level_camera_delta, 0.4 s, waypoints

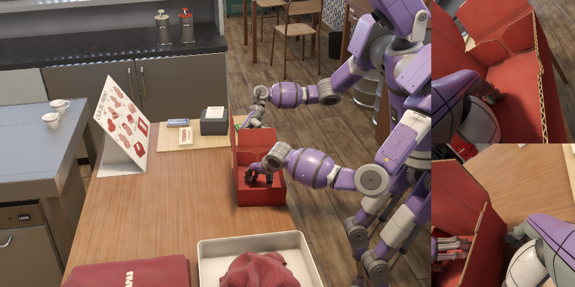R 115 864 1436, 35 41 -84, -89 43 -16, 96, tips 16 -12 123, 21 104 125, 4 106 126, -13 107 122. L 111 929 1222, -9 100 -3, 44 1 -90, 96, tips 15 12 123, 21 -106 124, 4 -105 124, -12 -107 122. Base. Camera 1764, -3 52 86, 100 6 0

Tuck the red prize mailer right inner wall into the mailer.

R498496465502531486500t500500500i500503499m500500500 L502508498497499498500t500499500i500500500m500497502 B500500500
